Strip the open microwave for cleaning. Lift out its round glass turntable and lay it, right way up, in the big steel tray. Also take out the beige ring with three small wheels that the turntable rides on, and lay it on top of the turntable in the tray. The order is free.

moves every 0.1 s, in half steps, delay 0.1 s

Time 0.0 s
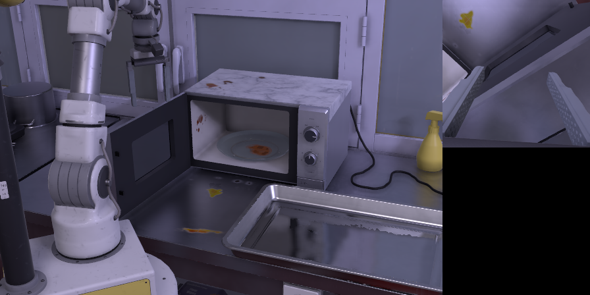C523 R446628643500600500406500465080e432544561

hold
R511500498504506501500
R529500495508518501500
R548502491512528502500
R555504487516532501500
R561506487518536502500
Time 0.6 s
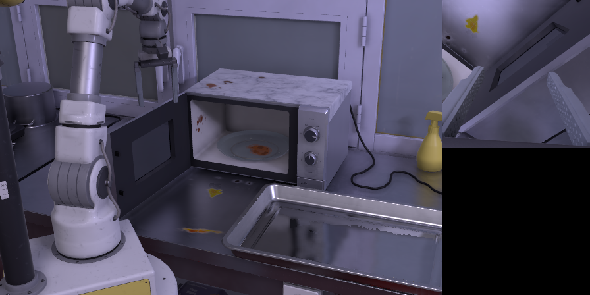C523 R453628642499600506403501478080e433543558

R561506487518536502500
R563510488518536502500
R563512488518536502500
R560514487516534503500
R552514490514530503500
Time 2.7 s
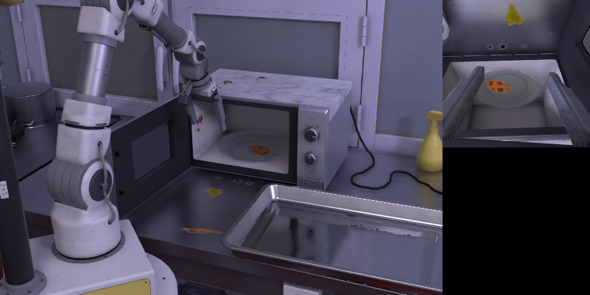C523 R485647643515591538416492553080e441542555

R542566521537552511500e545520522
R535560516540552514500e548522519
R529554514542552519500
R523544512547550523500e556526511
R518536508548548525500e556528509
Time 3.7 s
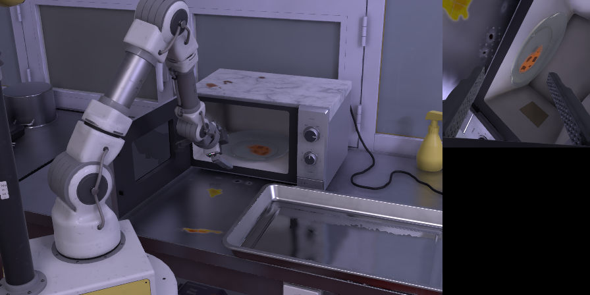C523 R497667648533558575492423563080e465555561

R498490495536522525500
R498490493531516521500
R498490495523512514500e518512498
R499494497514508509500e508506503
hold
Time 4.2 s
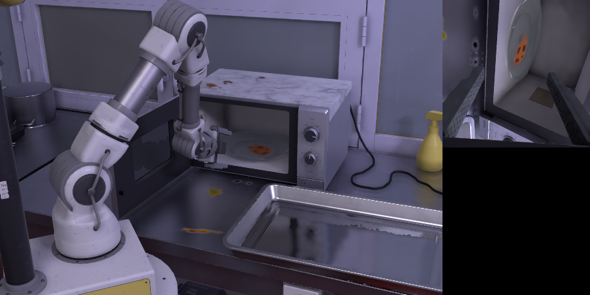C523 R496665647537543582516410540080e474559559

hold
hold
R509514518500500500460
R517530537500500500460
R523544555500500500460
R525548562500500500461
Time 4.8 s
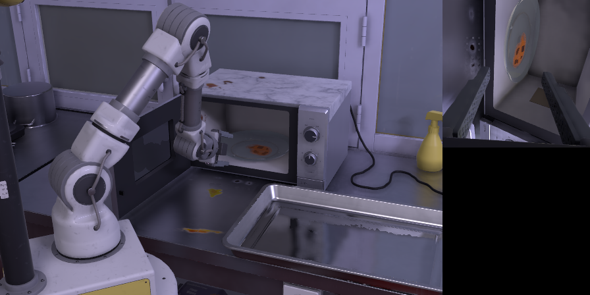C523 R498667651537542583517409539059e476563562

R528552565
R528550565
R528544560500502500500
R525536555
R521526550
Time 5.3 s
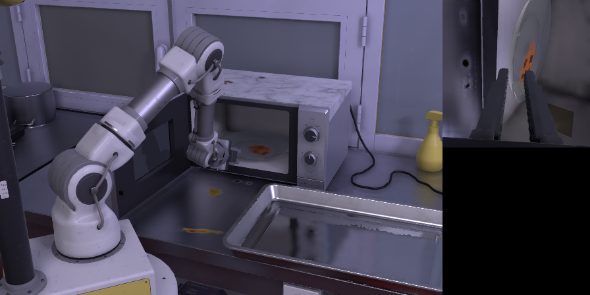C523 R505679667537542583518409538020e482577573

R518514540
R509506522
R504500508
hold
R500498500500500500480
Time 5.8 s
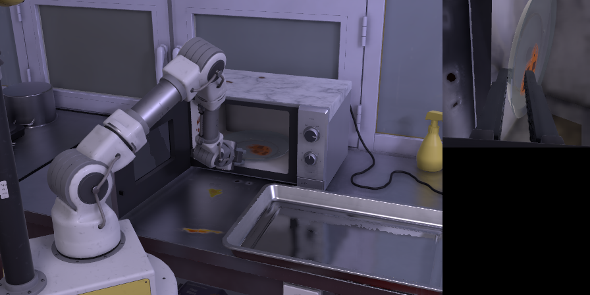C523 R508683675538542582518409539020e483583578

hold
hold
hold
R499496497
R493498483
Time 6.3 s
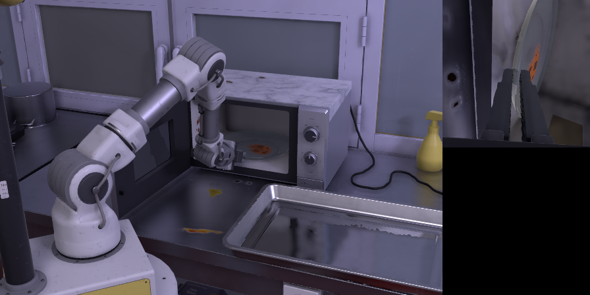C523 R508683675537543582518410539009e483583578

R486500466
R480500455
R478500452
R478502452
R481502457
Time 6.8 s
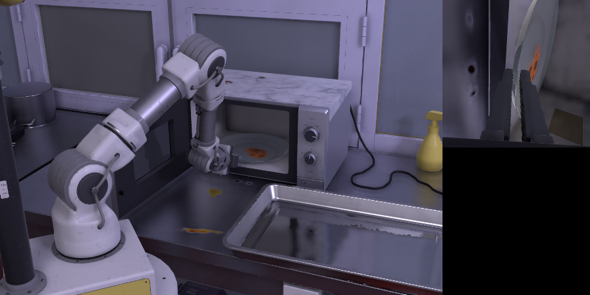C523 R504684667537543582518410539009e483580575

R486500472
R494500487502500501535
hold
hold
hold
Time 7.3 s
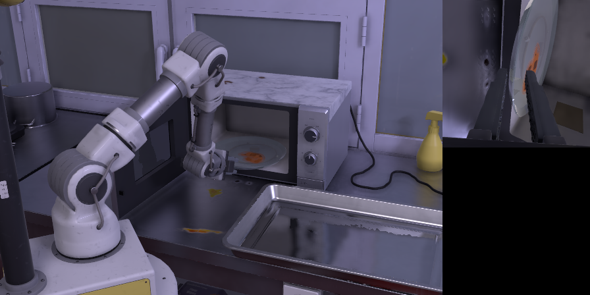C523 R502684660538542582518409538030e484579573

hold
R500500500
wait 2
R502500505506500496500
R505502510513500492500
R507504517523500489500
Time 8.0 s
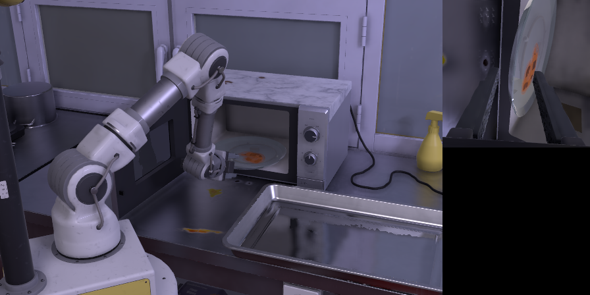C523 R502684661538539584516408536044e485580573

R510502520527500488500
R512500521530500487500
R510496520530500487500
R507496517525500488500
R506496513520500490500
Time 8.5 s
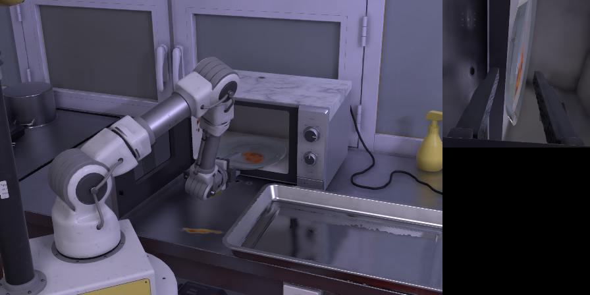C523 R504684666541515590506401513044e490594577

hold
R501500503505500498500
hold
R500500500500500500460
R500498500500500500460
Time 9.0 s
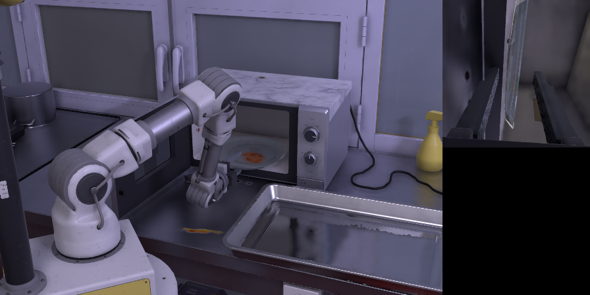C523 R505684667541507591503400506041e491600579

R500498500500500500466
hold
hold
hold
hold
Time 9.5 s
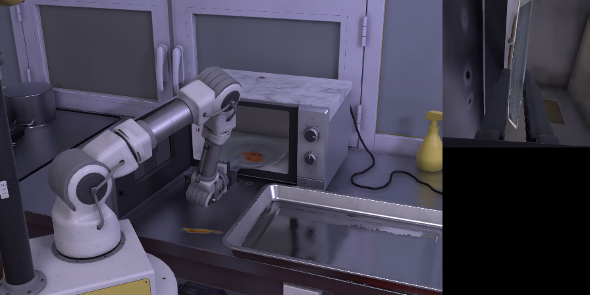C523 R505684667541508591503400507015e491600579

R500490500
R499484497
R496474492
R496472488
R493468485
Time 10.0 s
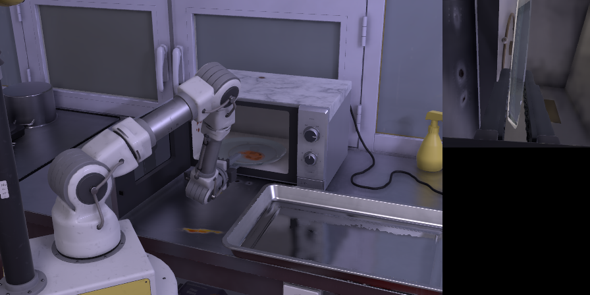C523 R504681666541508591504400508016e491597578

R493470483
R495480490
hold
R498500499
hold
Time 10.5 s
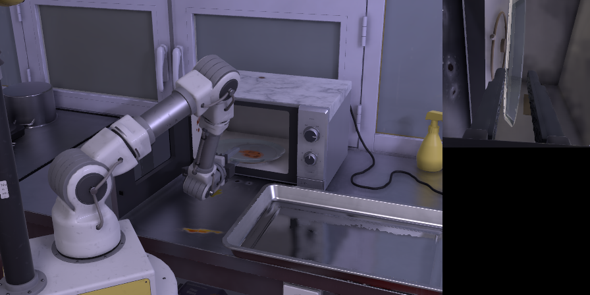C523 R503676664541508591503400507029e490593576

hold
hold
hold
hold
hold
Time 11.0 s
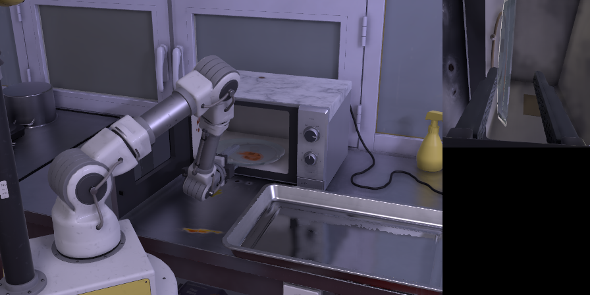C523 R503677664541507591503400507046e491593576

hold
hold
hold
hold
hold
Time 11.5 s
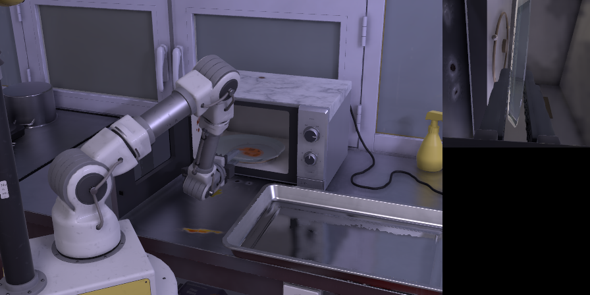C523 R503677664541509591504400508016e490593576

hold
hold
hold
R484486478503506499500
R470478453500514500500
R458470426497524503500
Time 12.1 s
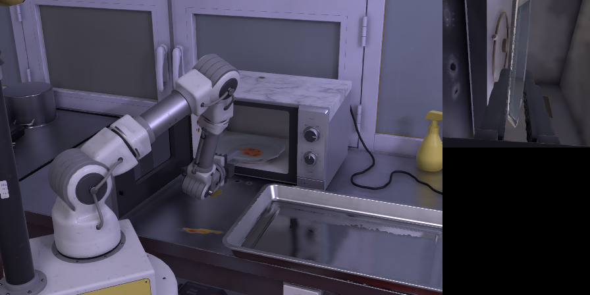C523 R503676662543509590504400508016e490591576

R459470412495530502500
R464472403495536502500
R473478402497538503500
R486484406499538504500
R498486408499538502500e507510498
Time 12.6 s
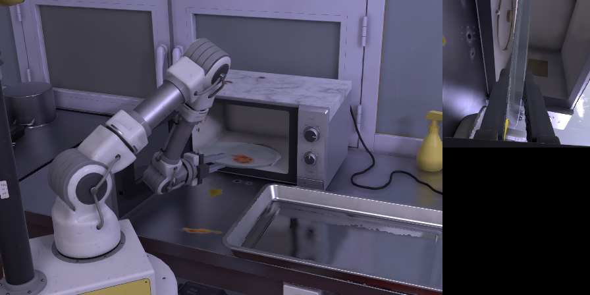C523 R493670640565517574511402513016e485583575

R512488411499540502500
R526490414499540504500
R543488413499540504500e502484482
R558488412499538504500e494468475
R573490411499536504500
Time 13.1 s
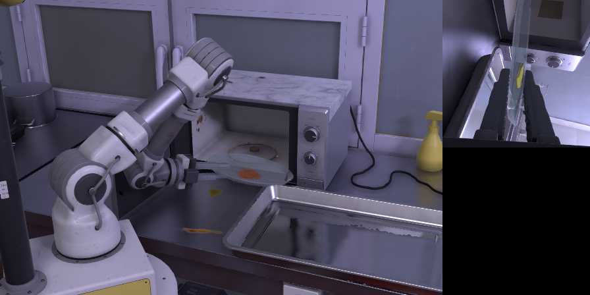C523 R497668618585524546521403512016e487582572

R584492409499534504500
R592496411499530504500
R594498418499524504500e519478426
R599500422501520503500
R599504426501518503500
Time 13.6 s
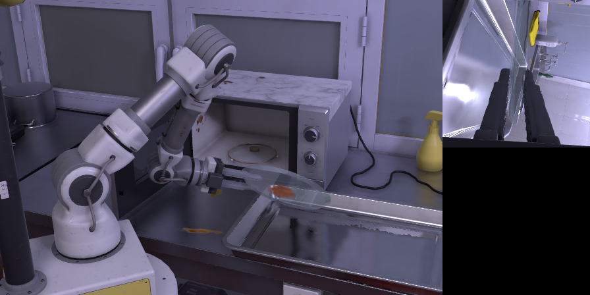C523 R518668596593532520531405507016e489572556

R600506431499518502500
R600512431499518502500e518504449
R591524438500516500500e527520459
R577536448499512502500e531534471
R551540469
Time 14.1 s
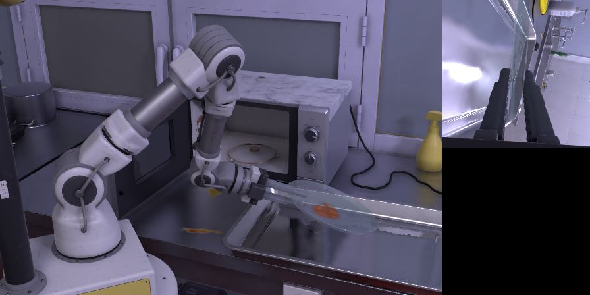C523 R543671579593537506537407502016e493570540

R529538483500502500500
R508536496499500508500
R498534499500500517500
R491540501498500529500
R491544501499500534526
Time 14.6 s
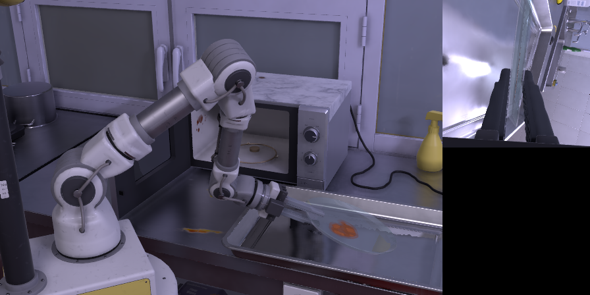C523 R551681574590544503544410502014e497575537

R487540502500498532500
R479534499500498525500
R473518499499500515500
R466508499e497496497
R465500498499500502500e496496499
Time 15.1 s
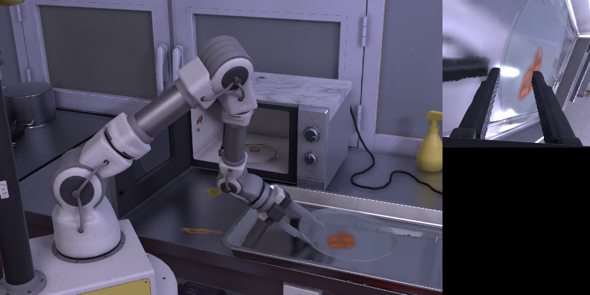C523 R547691574577563503563423503040e496573535

R465498498e496496501
R468498500e496496505
R469500498
R481500500
R491502501
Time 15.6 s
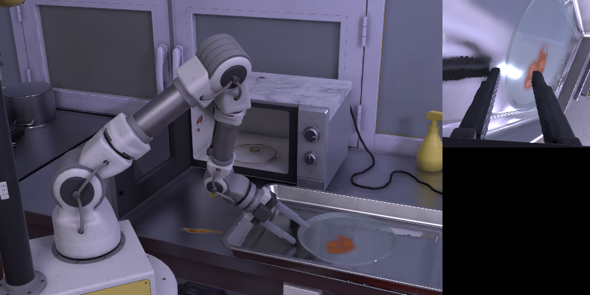C523 R539690574577564503564423503040e495572536

hold
R501500498
hold
R497488508504502499500
R493468521511504498500
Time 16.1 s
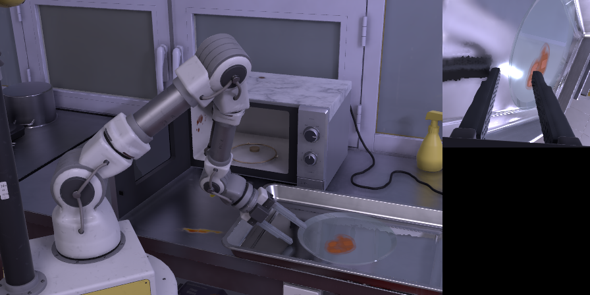C523 R537690574577564503564423503040e495572536

R489446545520506496500
R485436567528508497500
R482440589533510497497e481478512
R481452599537510496500
R481468599539510497500
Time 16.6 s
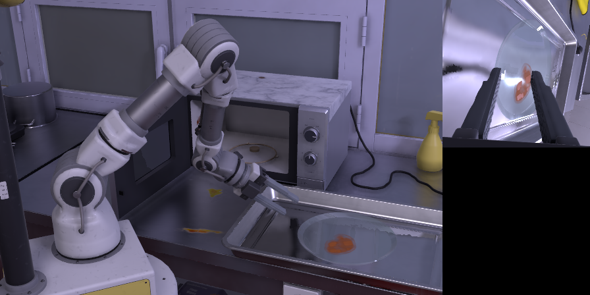C523 R534677589579560511561423481037e489566537

R479476598539508497500
R477482596539506499496e517528529
R478486600540506501500e521534531
R477490602539506503500e522540535
R477494602539504503500e520544539
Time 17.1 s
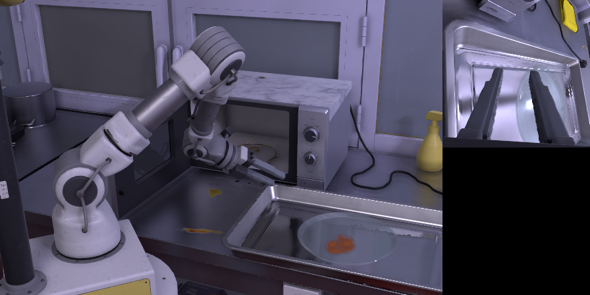C523 R528672614580554525559435452033e492571545

R477498598539504505500e519546538
R477502596539504505500e521550537
R479506592540504507497
R481510591540502507500
R481512586539502509500
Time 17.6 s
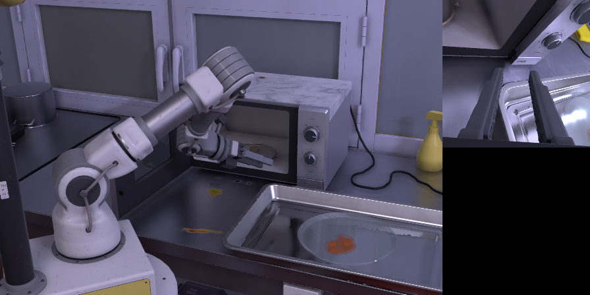C523 R523672639579547539559458431030e497583555

R481516585538502511500
R482520583538502513500
R480522582536502512500
R481520574534502512500
R486516559528500510500e505554523
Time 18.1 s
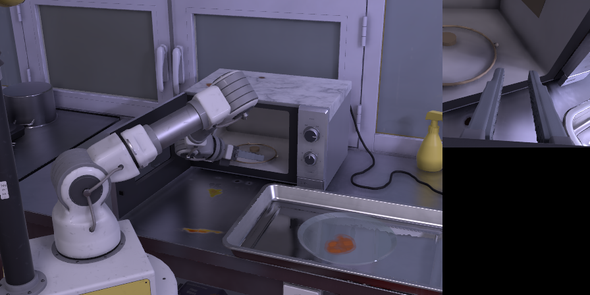C523 R518677660576540551560489421030e500598565

R493510538519500507500e504536512
R496504518e503518503
hold
hold
R500500500
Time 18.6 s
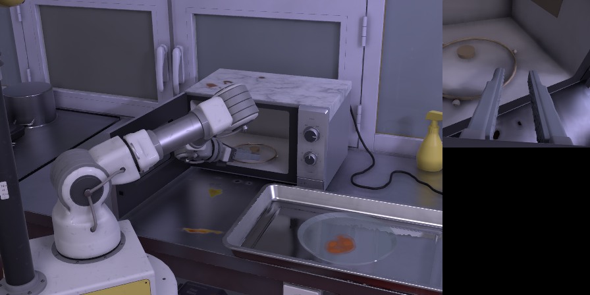C523 R516679667574537555560500420030e500606569

R503502503499500502500
R520512515496500505500
R537524528493500508500
R543530534492502510500
R539526533495502509500
R531520526
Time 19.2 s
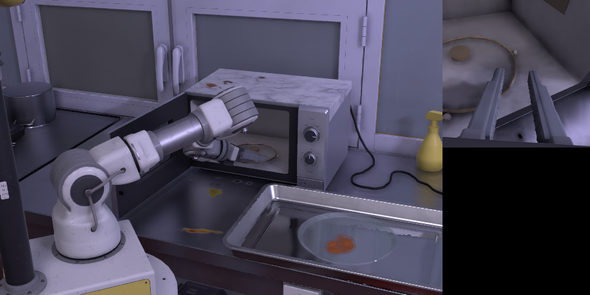C523 R522683671573543553559500419030e500609570

R524516517
R514510509
hold
R500500500499500502500
R500500500499500502470
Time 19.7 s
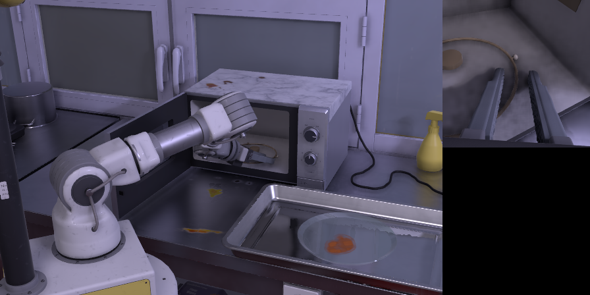C523 R528686676572545553559500419030e500612572

hold
hold
hold
R499498497
R496488492
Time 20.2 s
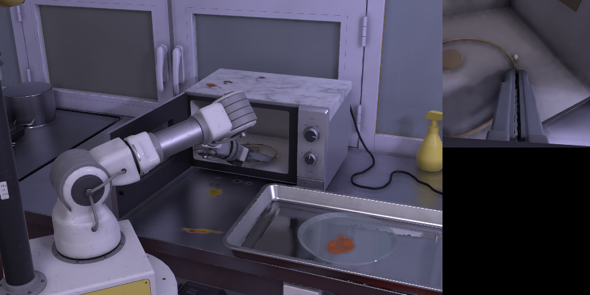C523 R528686676572546552559500419002e500612572

R494478487
R490474480
R486476472
R486478468
R488482468
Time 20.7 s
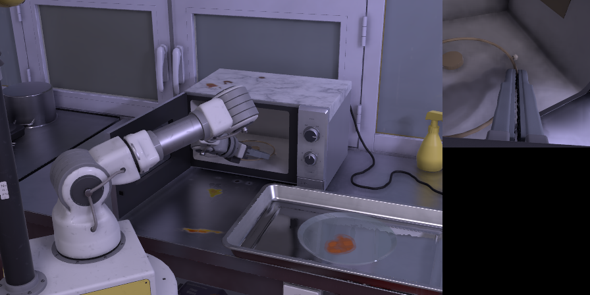C523 R525681671572545553559500419002e500607569

R492490480
hold
hold
R500500500
hold
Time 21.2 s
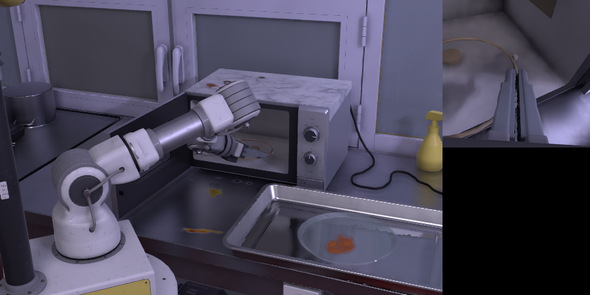C523 R524679667572546552559500419002e501604566

R499498485500502500500
R497496461500506500500
R493492430500512500500e511486468
R488488405500518500500
R490488389500522500500
R494488382500524500500
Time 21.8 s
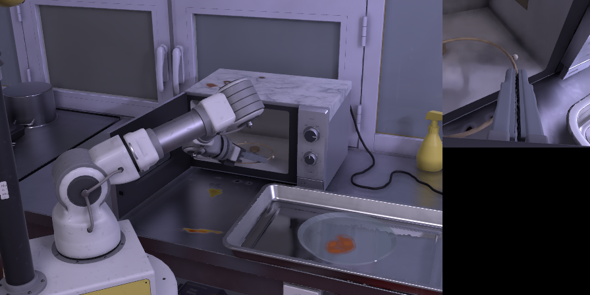C523 R522678655575546547553500415002e503601560

R501490380498526499500
R506490377498526499500e509480450
R512490379500528500500e509484448
R522492381500530500500e508486446
R530494381500532500500e506486445
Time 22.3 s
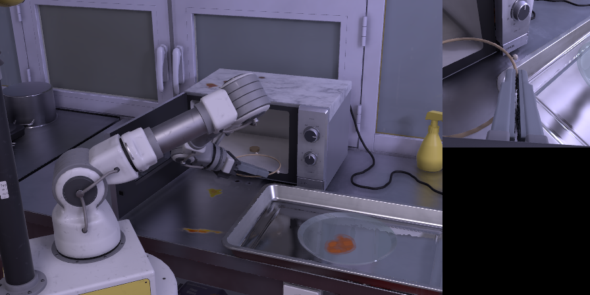C523 R523675625584546531534500406002e505594547

R540496383498532499500e505488442
R548496385500532500500e504490438
R554498392500530500500e501488437
R562504394500530500500e501492437
R566510400498528499500e501500441
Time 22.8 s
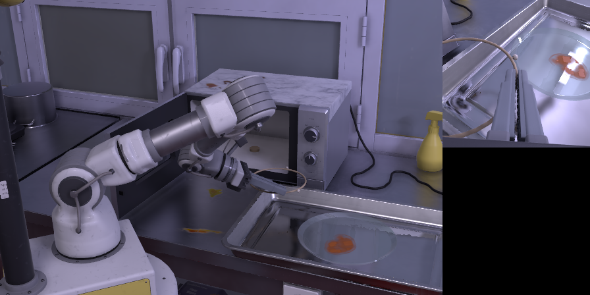C523 R533674596589546507508500400002e507591532

R569518405500526500500
R570526408500526500500
R569534410500524500500
R567542415500522500500e506528458
R560550423500520500500e511538463
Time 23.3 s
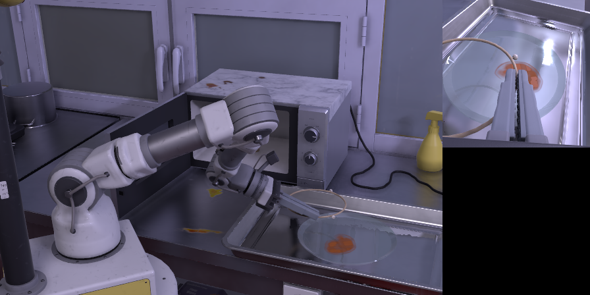C523 R551679572588546487485500401002e507592518

R552558442500514500500
R538556462500508500500
R524546479500504500500
R511528491
R505514498
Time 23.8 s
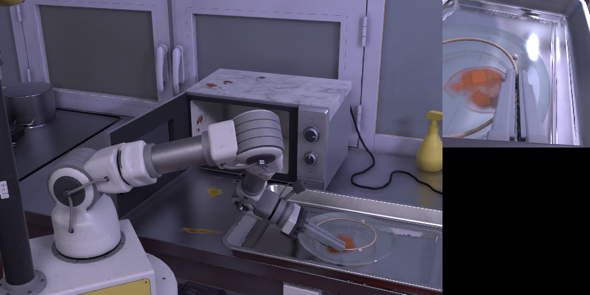C523 R563692558586545477474500404002e510602513

hold
hold
R500498500
hold
hold
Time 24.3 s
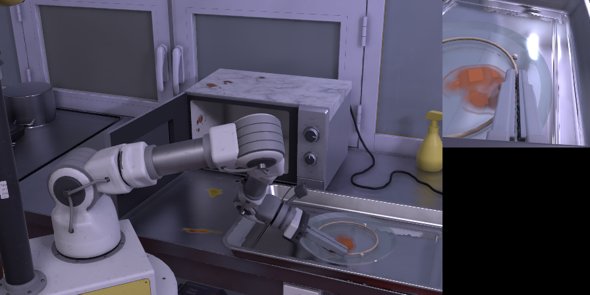C523 R563694558586546477474500404002e510603513

R500500500500502500514
hold
hold
hold
R497488501500498500507
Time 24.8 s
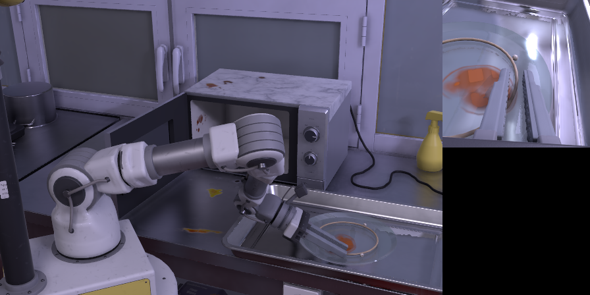C523 R563693558586546476473500404016e510604513

R490464503
R484438505500500500519
R477422507e479442488
R472408507500500500529e471434486
R470400507
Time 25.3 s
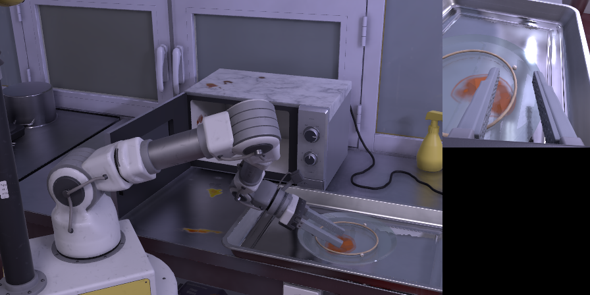C523 R560683559586546476473500404042e507595512

R472404507500500500524
R477420507
R484446505
R493476502
R499494502
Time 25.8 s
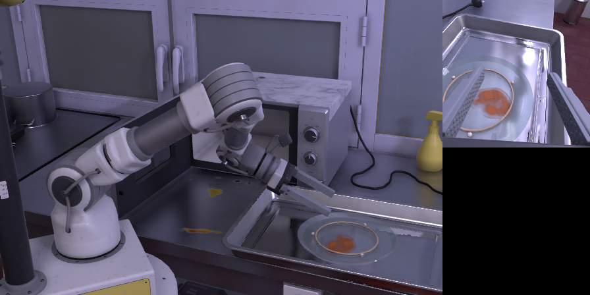C523 R554662560586546477474500404080e498578509

hold
R500500500
hold
hold
hold
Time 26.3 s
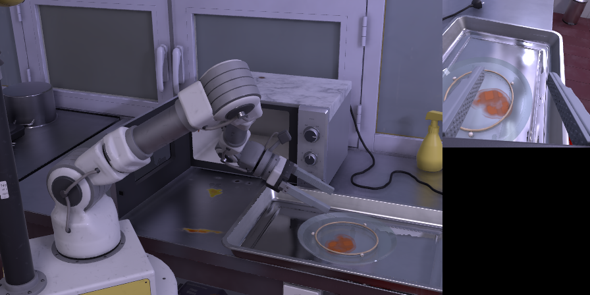C523 R554661560586546477474500404080e498577509

hold
hold
hold
hold
hold
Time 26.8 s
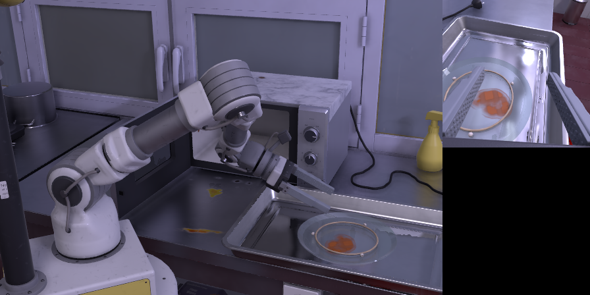C523 R554661560586546477474500404080e498577509

done
